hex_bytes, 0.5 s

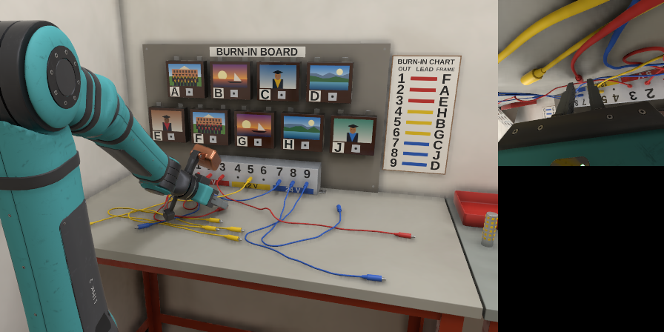R -87 453 1083, 57 58 58, -71 0 70, 24. Camera 1277, 0 30 95, 100 1 0

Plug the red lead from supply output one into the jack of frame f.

8217F7815800800800C94
